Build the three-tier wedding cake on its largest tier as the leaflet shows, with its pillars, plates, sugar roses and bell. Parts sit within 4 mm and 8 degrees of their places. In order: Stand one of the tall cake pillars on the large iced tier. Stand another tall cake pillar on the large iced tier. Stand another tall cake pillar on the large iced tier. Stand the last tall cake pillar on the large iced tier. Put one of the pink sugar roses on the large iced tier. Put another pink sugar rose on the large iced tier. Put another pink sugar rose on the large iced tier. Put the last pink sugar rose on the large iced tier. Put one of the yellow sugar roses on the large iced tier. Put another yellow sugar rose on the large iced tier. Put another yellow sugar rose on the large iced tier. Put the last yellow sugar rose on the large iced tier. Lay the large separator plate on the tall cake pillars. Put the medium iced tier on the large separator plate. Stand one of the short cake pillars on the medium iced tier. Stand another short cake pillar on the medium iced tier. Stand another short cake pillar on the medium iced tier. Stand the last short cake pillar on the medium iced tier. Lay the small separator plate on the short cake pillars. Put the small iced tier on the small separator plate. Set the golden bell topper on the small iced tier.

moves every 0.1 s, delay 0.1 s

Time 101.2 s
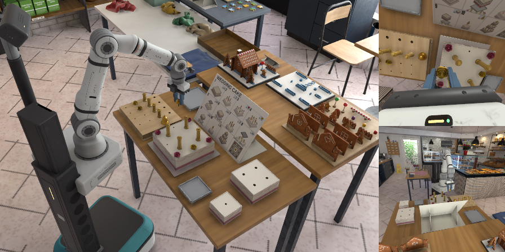C541 R488778612499600501575501433029e412675577

R545511470
R543516472
R536526477499500499500
R527534483
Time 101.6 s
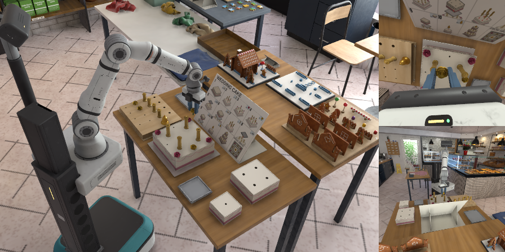C541 R506783600499600501575501433029e426680576

R515535491
R506528497
R500517500
R499508500
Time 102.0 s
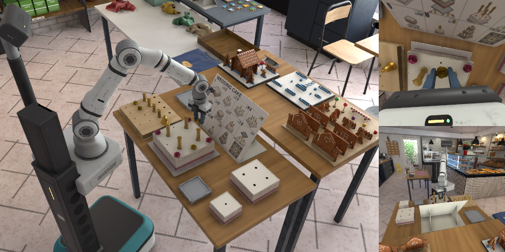C541 R511796596500600500574500433029e436686576

R499503500
hold
hold
hold
R499505500
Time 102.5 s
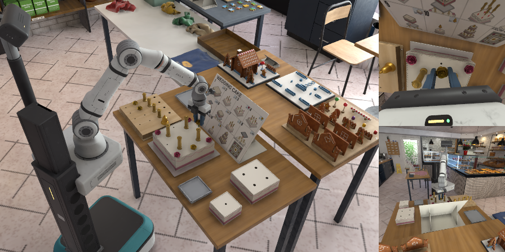C541 R511798597500600500574500433029e436687576

R499510500
R499515500
R499516500
R499518500
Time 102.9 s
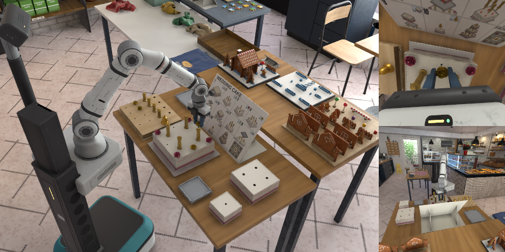C541 R511801597500600500574500433029e438688577

R500518500
R500516500
R499513500
R499507500
